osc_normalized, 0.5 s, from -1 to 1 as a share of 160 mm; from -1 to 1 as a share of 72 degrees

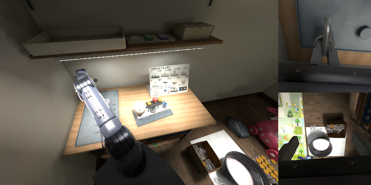R 326 -343 342, 0 0 -100, 47 88 0, 110. L 150 824 84, -8 6 -100, -60 -80 0, 10. Base. Head 43 47. Camera 29 57 750, 50 46 -73, 68 -73 0

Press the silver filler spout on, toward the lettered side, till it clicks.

[0.001, -0.002, -0.001, 0.000, 0.000, 0.000, -1.00, 0.407, -0.526, 0.148, 0.001, 0.001, -0.119, 0.88, 0.000, 0.000, 0.000, 0.000, 0.000]
